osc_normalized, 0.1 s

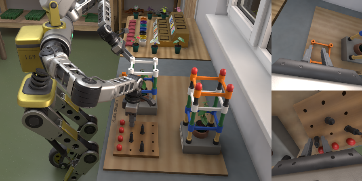R 364 -289 47, 0 0 -100, -31 -95 0, 30. L 407 128 147, 66 -12 -74, -19 -98 0, 30. Base. Camera 221 -1229 854, 13 82 -56, 99 -14 3

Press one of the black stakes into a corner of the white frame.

[0.000, 0.000, 0.000, 0.000, 0.000, 0.000, 1.00, 0.000, 0.000, 0.000, 0.000, 0.000, 0.000, 0.46, 0.000, 0.000, 0.000]
